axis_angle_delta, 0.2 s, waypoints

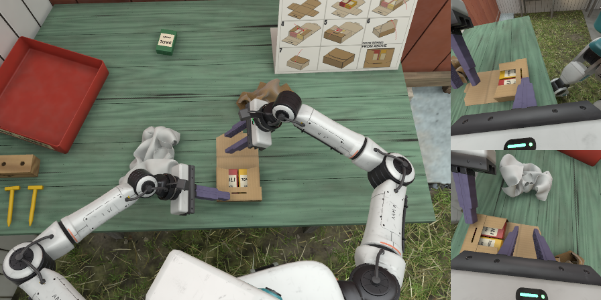R 529 -94 77, 12 52 -85, 97 -23 0, 40. L 381 -35 59, -18 -75 -63, -97 25 -1, 0. Base. Camera 121 32 1144, 34 -9 -94, -27 -96 0

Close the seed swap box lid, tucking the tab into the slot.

right position: 3.0 0.2 -2.3; rotation: -0.86 0.50 -0.09 6.0
left position: -0.1 0.1 -0.9; rotation: 0.97 0.23 -0.11 1.0
base: 0.0 0.0 0.0
